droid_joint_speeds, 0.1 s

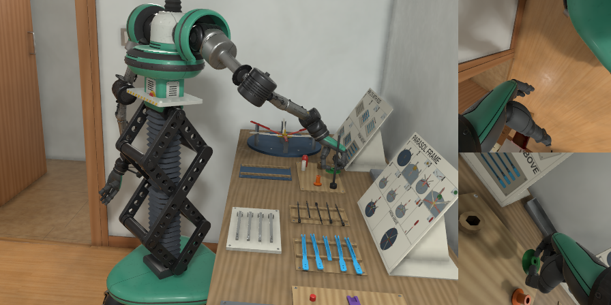R joints -3 68 -23 95 20 -56 63, 398 -525 812, -14 -21 -97, 85 -52 -1, 10, tips 17 27 107, 18 60 108, 7 44 73, -10 40 65, -21 39 58. L joints -22 13 -3 33 3 -36 32, -164 356 489, -84 -16 -51, -37 -53 76, 96, tips 15 12 123, 21 -106 124, 4 -106 125, -13 -107 122, -28 -104 102. Torso joints 347. Base. Camera -861 -1580 1426, 56 76 -33, 81 -58 4

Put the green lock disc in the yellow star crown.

[0.53, -0.04, -0.16, 0.11, 0.41, 0.17, -1.09, 1.00, 0.010, 0.014, 0.002, 0.010, -0.014, -0.004, 0.000, 0.001, -0.014, 0.000, 0.000, -0.015, 0.000, 0.000, 0.000, 0.00, 0.00, 0.00, 0.00, 0.00, 0.01, 0.00, 0.00, 0.000, 0.000, 0.000, 0.000, 0.000, 0.000, 0.000, 0.000, 0.000, 0.000, 0.000, 0.000, 0.000, 0.000, 0.000, 0.000, 0.000, 0.000, 0.00]
